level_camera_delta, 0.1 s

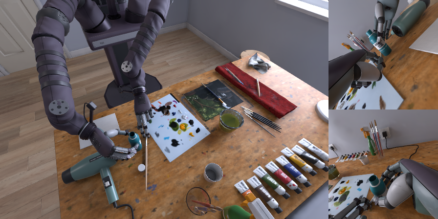R -126 529 243, 71 63 32, 40 0 -91, 38, tips 15 13 140, 21 66 141, 4 66 141, -12 60 136, -27 62 121. L -102 611 362, 14 93 -35, -16 37 92, 9, tips 35 -88 105, 21 -109 140, 2 -115 145, -9 -29 61, -22 -30 56. Camera 600, -1 80 60, 100 1 0

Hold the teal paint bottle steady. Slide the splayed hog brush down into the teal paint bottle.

R500500500500500500485t500503500i500497499m500500500r500500500l500500500 L483501516501492500499t500500501i500499500m500503501r500500500l500500500
